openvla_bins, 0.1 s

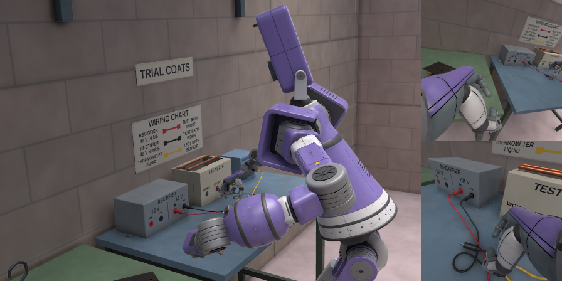R 85 257 2104, -10 97 -21, -95 -3 31, 12, tips 17 28 106, 18 67 108, 6 43 74, -10 40 66. L -1 304 1342, 39 53 75, 86 8 -51, 13, tips 18 -27 106, 18 -66 108, 6 -44 74, -10 -40 66. Base. Camera 784, -5 -97 -23

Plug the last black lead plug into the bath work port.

128 129 128 128 128 128 28 128 130 128 128 126 128 128 128 128 128 128 128 128 128 128 128 128 128 34 128 128 128 128 128 128 128 128 128 128 128 128 128 128 128
